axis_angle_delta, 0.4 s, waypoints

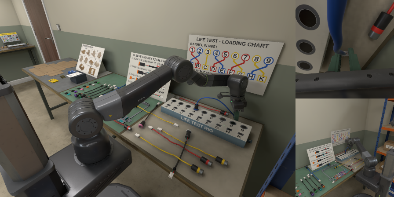R 739 -412 37, 5 -18 -98, 90 43 -4, 16. Base. Camera -141 -498 605, 65 57 -51, 65 -76 -2

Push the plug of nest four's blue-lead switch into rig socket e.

position: -3.5 2.2 5.9; rotation: 0.04 -0.01 -1.00 16.6; gripper: 0.0
base: 0.0 0.0 0.0
